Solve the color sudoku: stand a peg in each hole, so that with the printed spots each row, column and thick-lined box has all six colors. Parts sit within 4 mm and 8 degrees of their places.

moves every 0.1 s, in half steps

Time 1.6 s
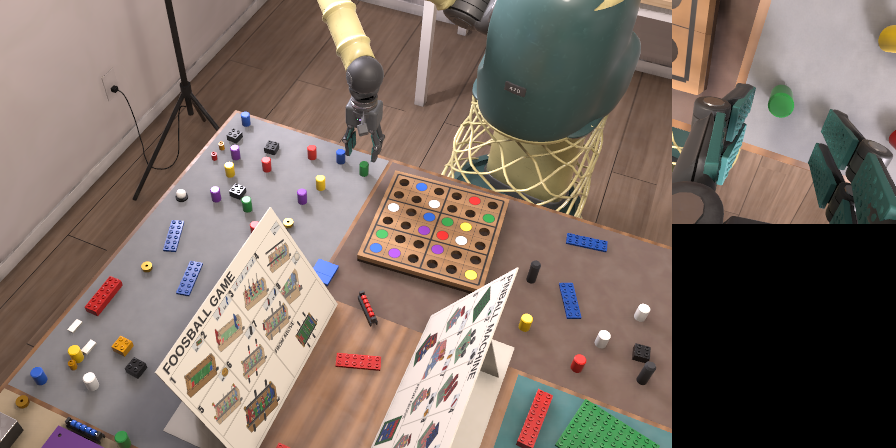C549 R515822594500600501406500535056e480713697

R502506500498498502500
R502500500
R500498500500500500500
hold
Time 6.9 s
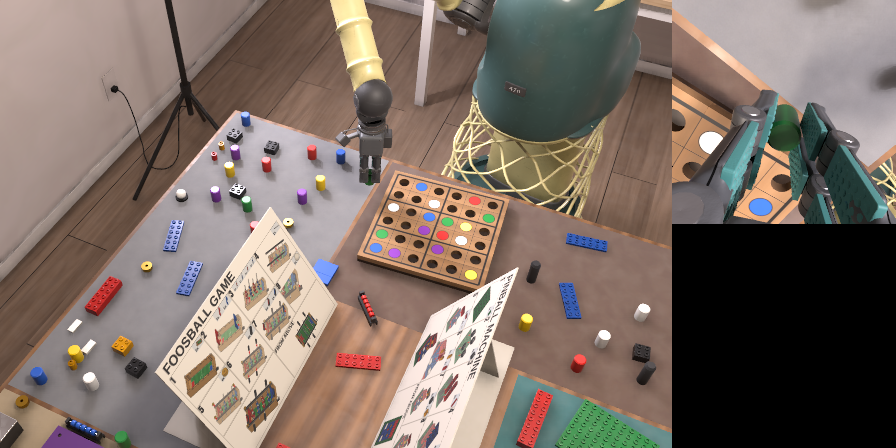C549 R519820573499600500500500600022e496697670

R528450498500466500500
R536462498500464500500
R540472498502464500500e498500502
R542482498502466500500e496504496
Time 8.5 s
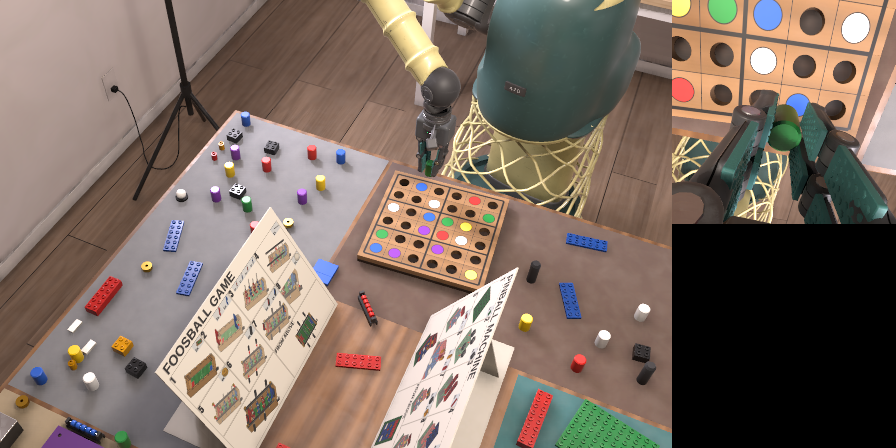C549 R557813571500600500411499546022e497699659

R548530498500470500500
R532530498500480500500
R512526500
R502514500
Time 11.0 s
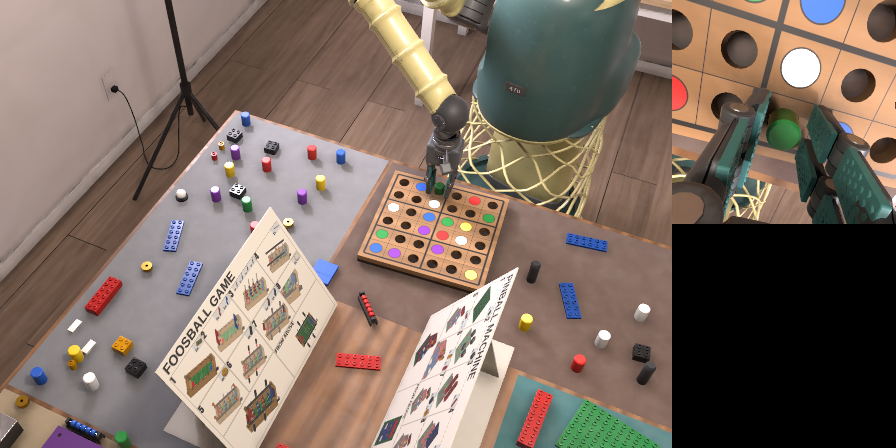C549 R562831570499600500406499535033e499704645

R502496500
R500482500
R498462502e494492524
R492442506e488488542
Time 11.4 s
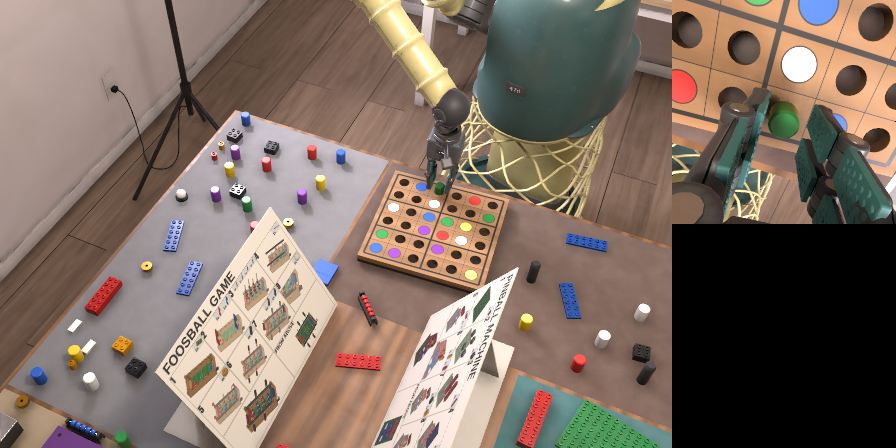C549 R562825570499600500406499535033e499703648

R480430510500498500523
R460434522
R438448534e466500588
R422468542e456516594
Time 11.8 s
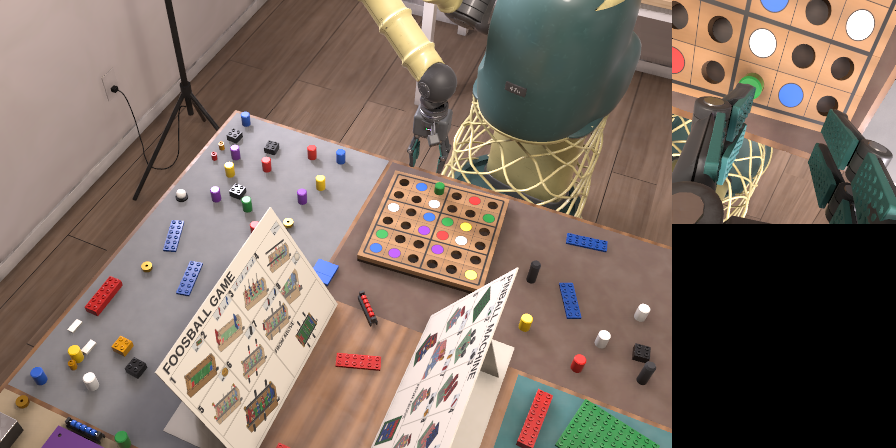C549 R552812576500600500406500535056e494701664

R414482546e458522594
R412492546500500500500e460526592
R412498546e464530590
R410502548e468534588
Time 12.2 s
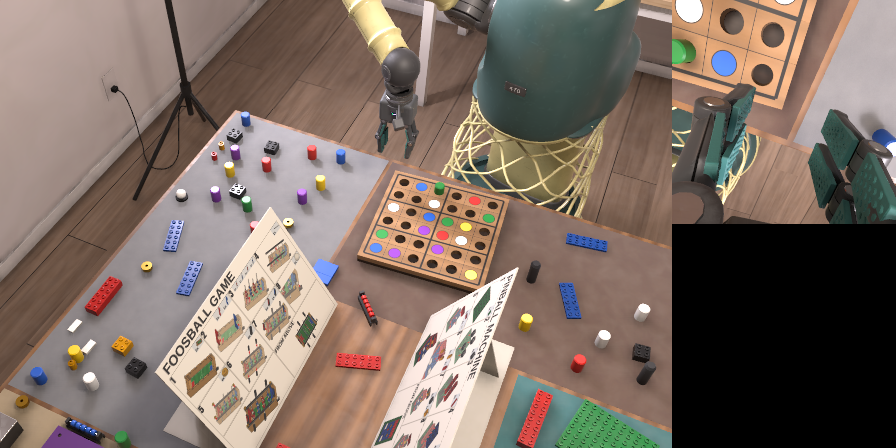C549 R532810586501600499406501534056e485707685

R410502548e470538588
R410504548e474540586
R410510548e478542582
R412518546e480544574
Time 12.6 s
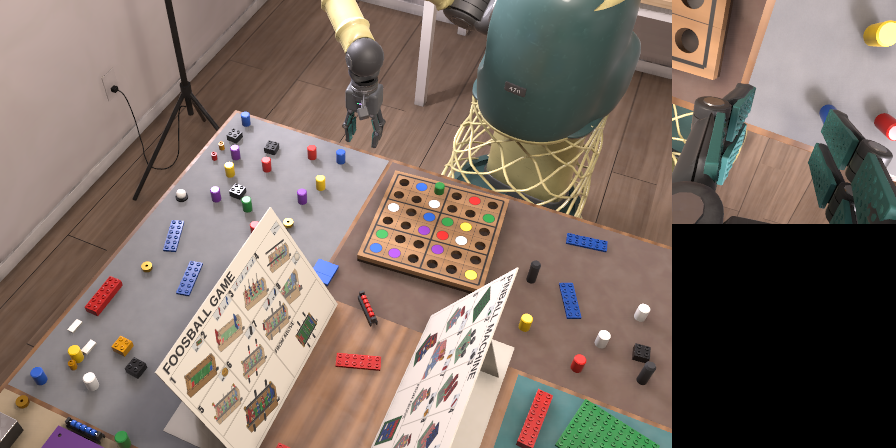C549 R513812597501600499406501534056e479716705

R420528542e482546564
R438540534e484542544
R458546522
R478540510
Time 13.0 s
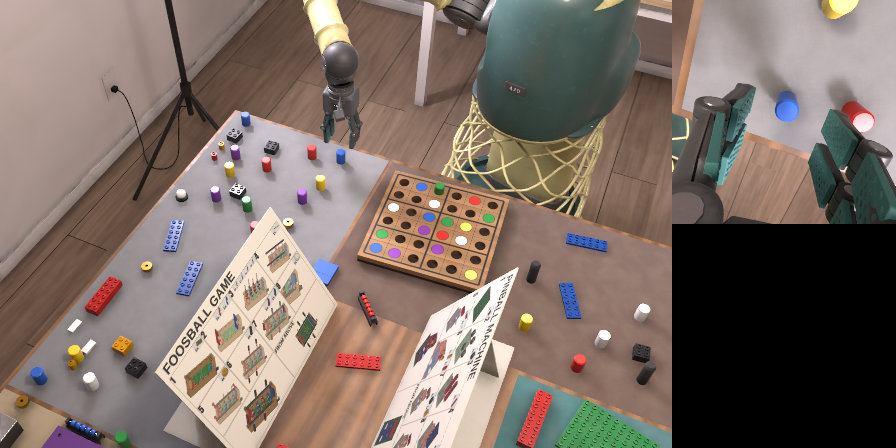C549 R501820604501600500406501534056e475726715

R492528504
R498512502
R500504500
hold
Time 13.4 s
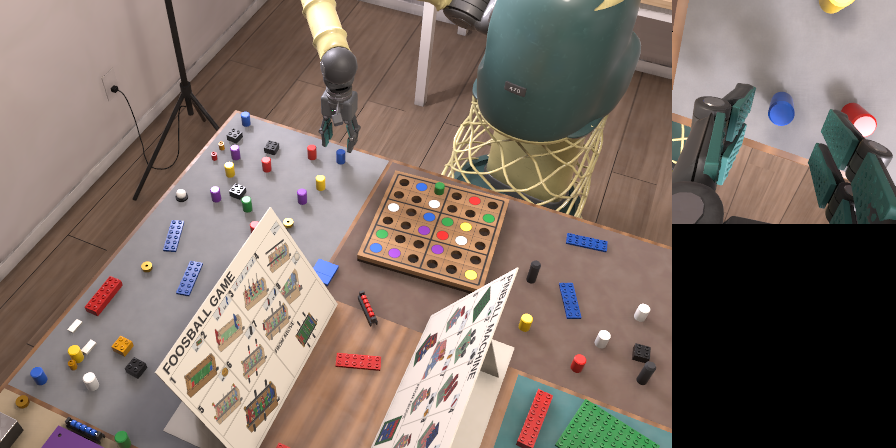C549 R500823604500600500406500535056e475727715

hold
R502510500500500500486
R504522500
R504530498
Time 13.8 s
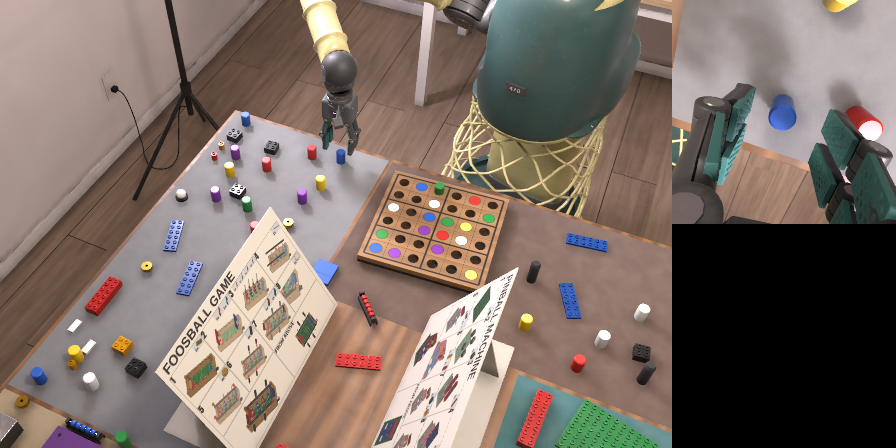C549 R500826604500600500406500535056e474727714

R502534500e494512488
R502532500e492514490
R502528500e494512492
R502520500
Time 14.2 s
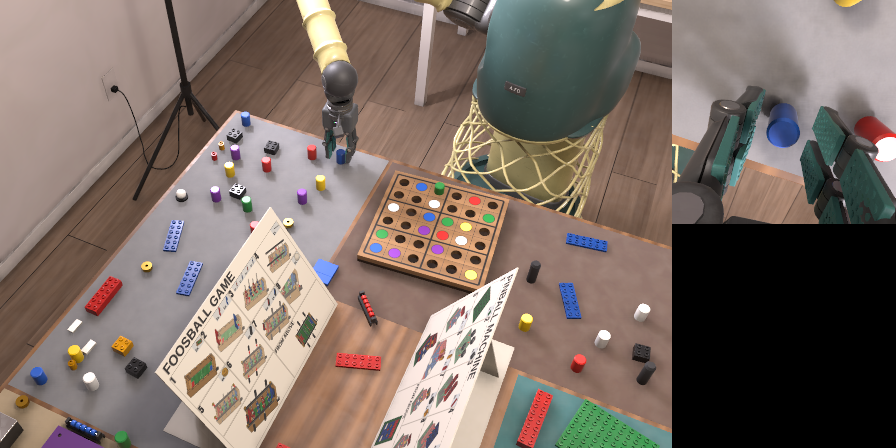C549 R501833604500600500406500535042e473729712

R502510500
hold
R500500500
R500500500500500500475
hold
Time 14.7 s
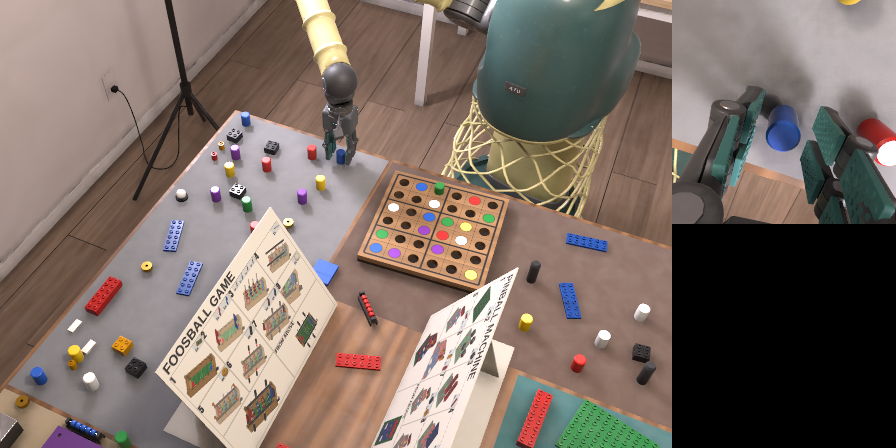C549 R501834604500600500406500535041e473730711

hold
hold
R502496500
R502478500
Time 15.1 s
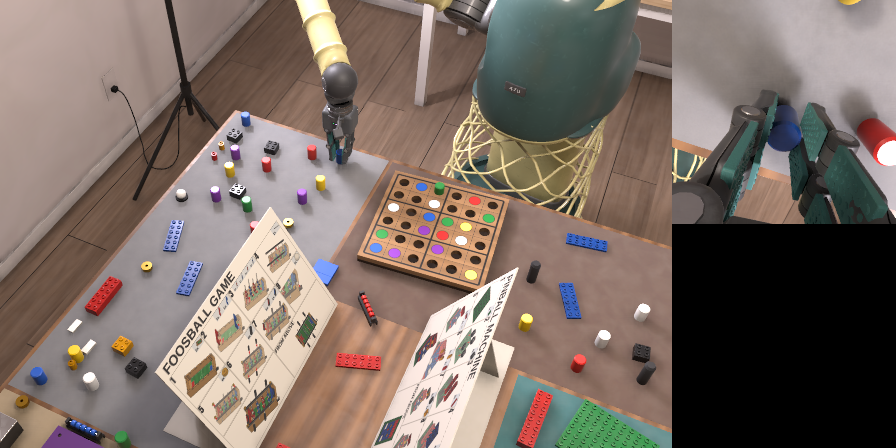C549 R501834604500600500406500535022e473730711

R502456498500500502494
R506432494e510480512
R514420488
R530424472
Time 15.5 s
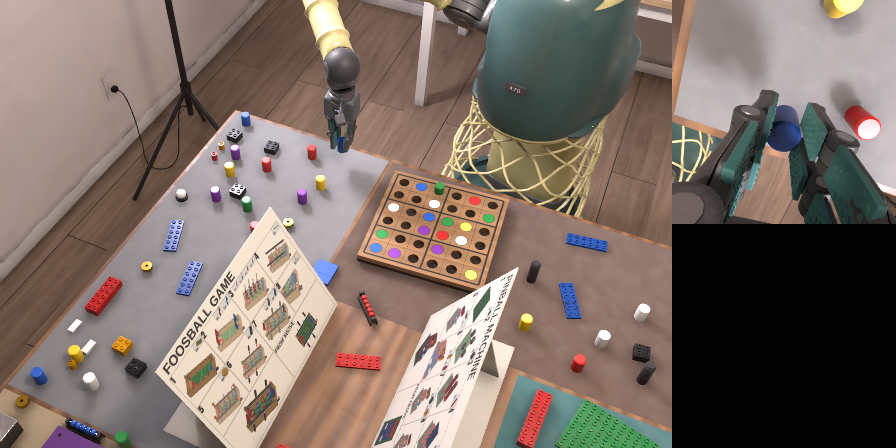C549 R502820603499600499406500535022e475725714

R550438452
R568460436e520452420
R576478430e520458408
R578490428500500498500e524462400
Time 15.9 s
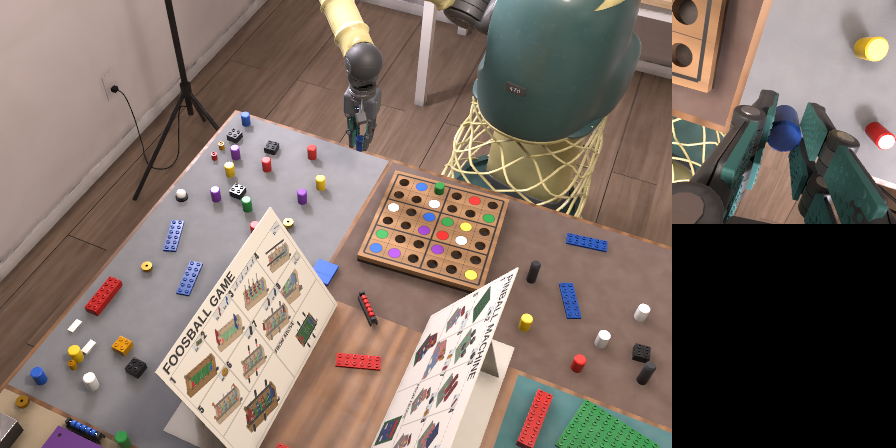C549 R515811590499600501406499535022e480714697

R580496426e526466398
R580500424e528472398
R580500426e532474400
R580500426e536478402
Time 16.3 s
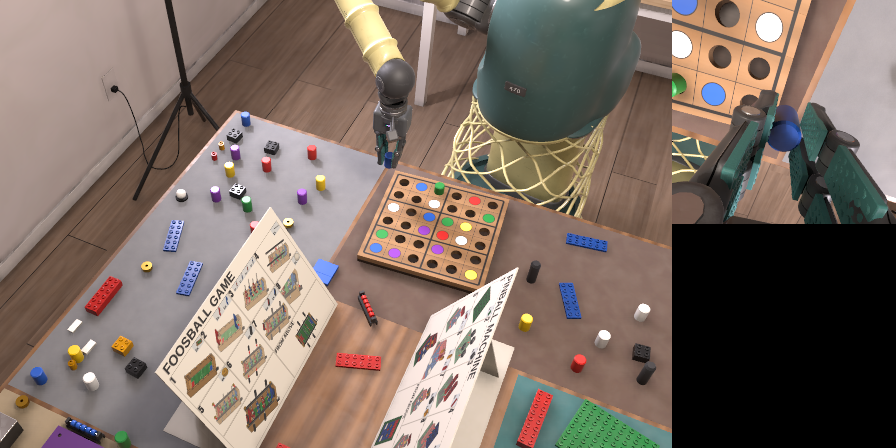C549 R533810574499600501406499535022e487706674

R580500426e540484402
R580500424498500498500e544488406
R580502426e546490406
R580500426e548494410
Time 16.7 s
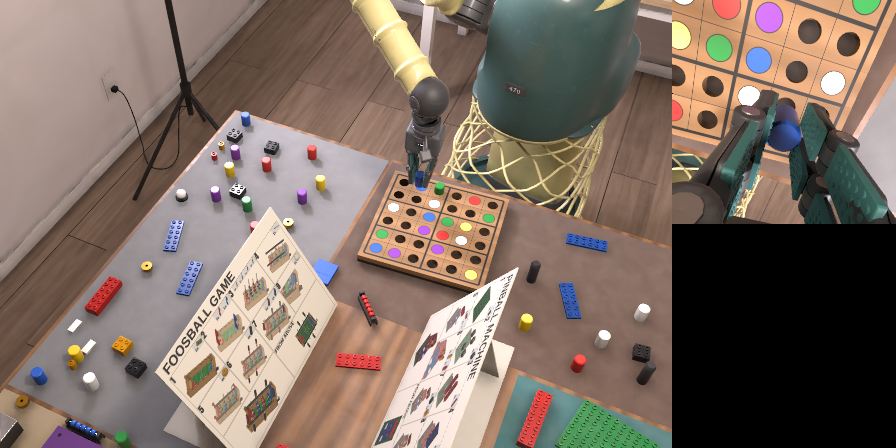C549 R550810557500600501406499535022e497703652

R580500424e550498410
R578502424e552502414
R578502424e554504416
R578508426e556510418
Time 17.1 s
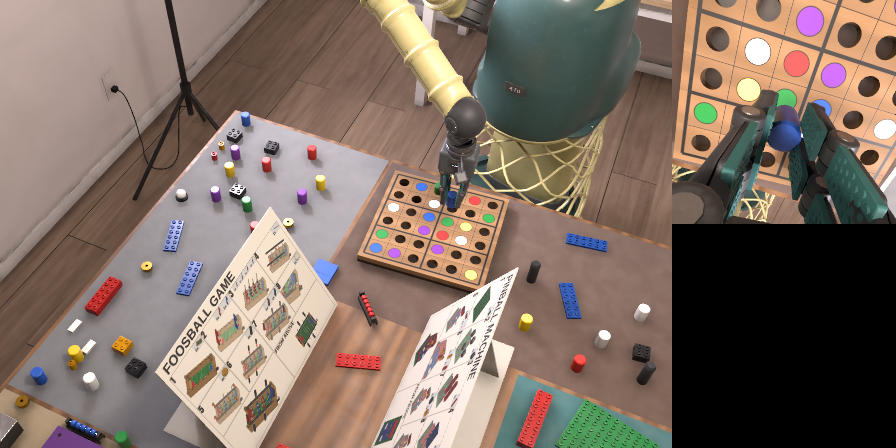C549 R567811541500600501406499535022e509703632

R576514430e556514420
R564526440e548518430
R548532452e538520444
R528532472
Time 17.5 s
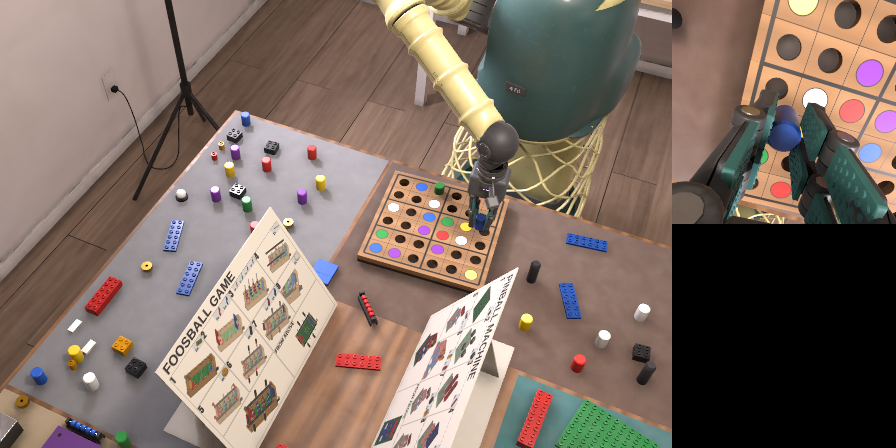C549 R582816527500600501406499535022e520706617

R510528488
R500514496
hold
hold
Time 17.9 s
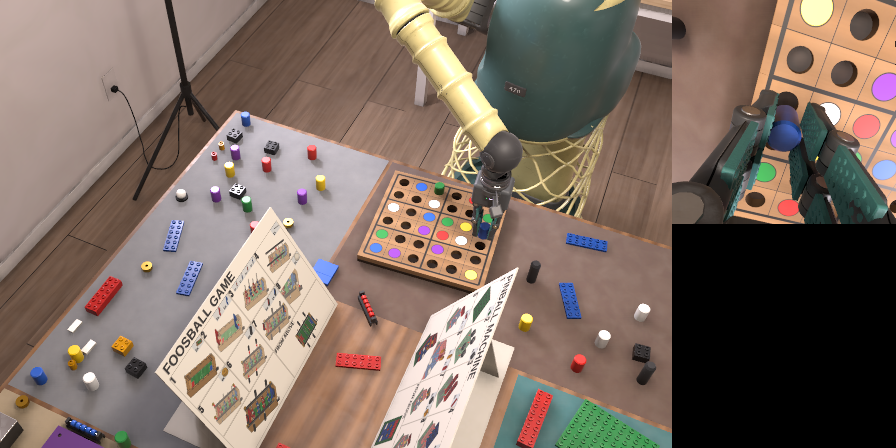C549 R583819526500600500406500535022e521708614

hold
R498512500
R498526498
R498530498
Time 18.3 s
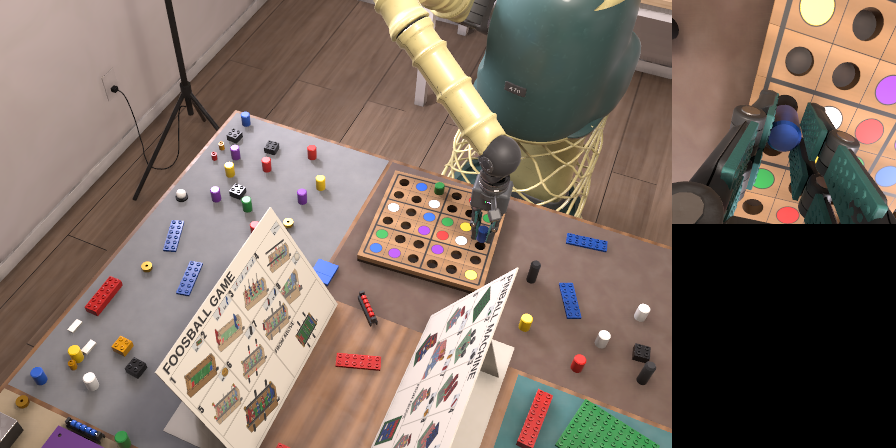C549 R583823526500600500406500535022e521709613

R498528498e496516490
R500522500
R500518500
R500516500
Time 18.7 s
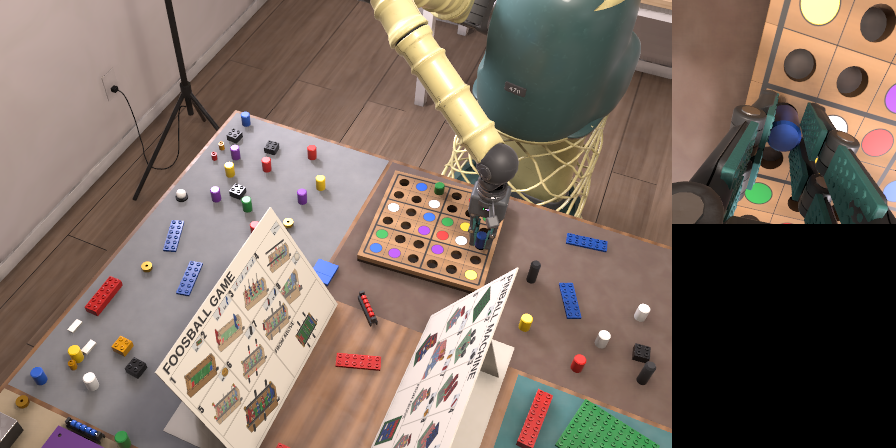C549 R583828525500600500406500535022e521712611

R500516500
R500516500
R500514500
hold
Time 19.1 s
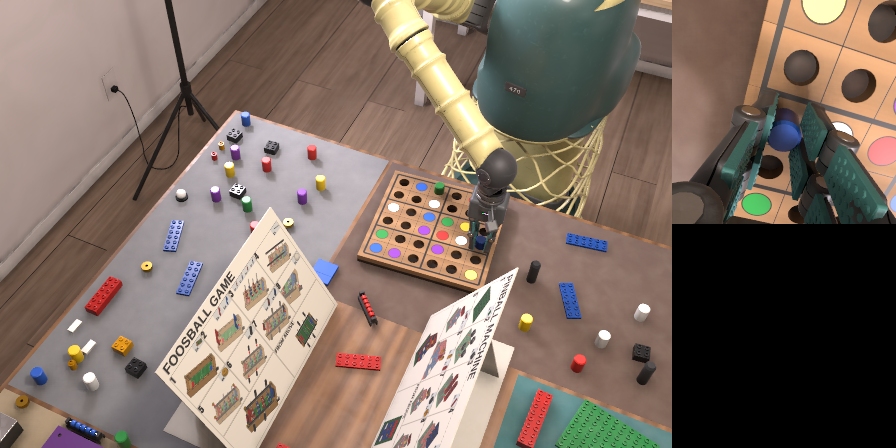C549 R582831525500600500406500535022e521713610

hold
hold
R500500500
R500500500500500500511
hold
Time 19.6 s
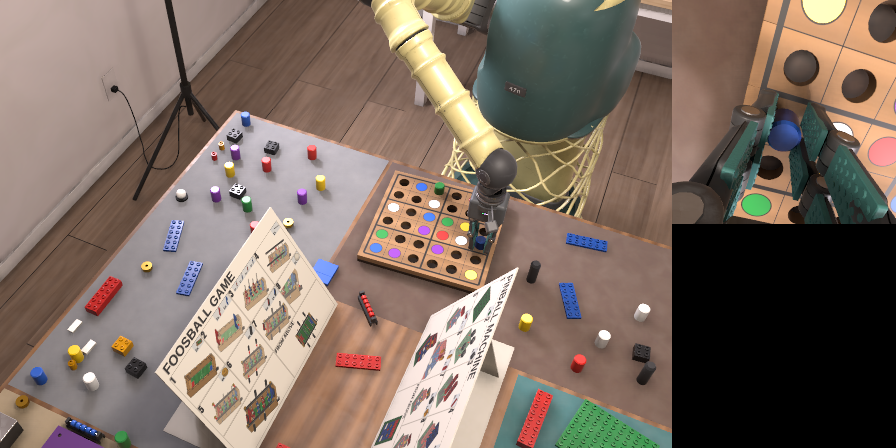C549 R582831525500600500406500535028e521713610

hold
hold
R500496500
R500478500e496496506
